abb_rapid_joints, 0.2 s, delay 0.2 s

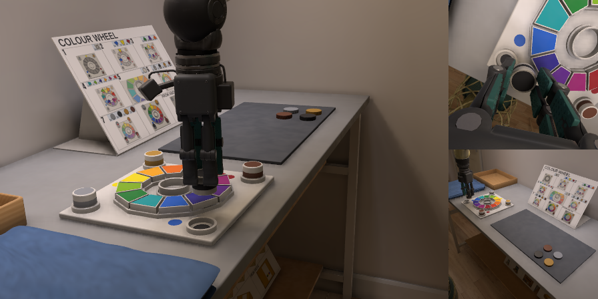R joints 132 11 49 120 -60 -49 59, 551 65 95, 0 -1 -100, 40 -92 1, 35. Torso joints 553. Camera 143 639 343, 52 -80 -30, -85 -53 -3
MoveAbsJ [132.4,11.3,49.4,120.4,-60.0,-49.0,58.7], vmax, fine, tool0;
g_MoveTo 35.4;
Set_torso [552.6];

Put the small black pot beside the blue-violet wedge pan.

MoveAbsJ [130.7,7.3,49.6,119.9,-61.1,-46.0,62.3], vmax, fine, tool0;
g_MoveTo 30.7;
Set_torso [553.5];
